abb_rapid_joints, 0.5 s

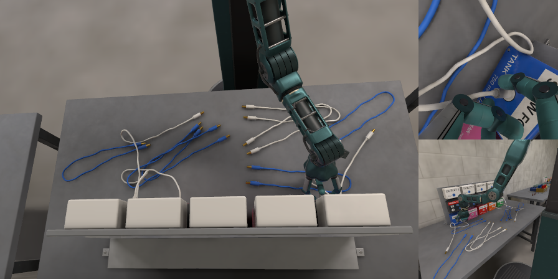R joints -24 22 67 6 -91 23, 545 192 811, 59 8 -80, 81 -5 59, 34, tips 0 29 106, 21 12 152, -20 12 152. Torso joints 745. Base. Camera 685 -52 1799, -33 -10 -94, 2 99 -11
MoveAbsJ [-23.8,22.1,67.1,6.3,-90.5,23.1], vmax, fine, tool0;
g_MoveTo 34.4;
Set_thumb [0.0,29.5,106.5];
Set_index [20.5,11.9,152.1];
Set_middle [-20.2,11.7,152.3];
Set_torso [745.1];
Set_base [0.0,0.0,0.0];

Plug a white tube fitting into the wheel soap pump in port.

MoveAbsJ [-24.3,19.8,73.6,6.3,-94.6,24.1], vmax, fine, tool0;
g_MoveTo 35.0;
Set_thumb [0.0,29.3,106.4];
Set_index [21.1,12.2,152.9];
Set_middle [-20.6,11.8,152.4];
Set_base [0.1,0.0,0.0];
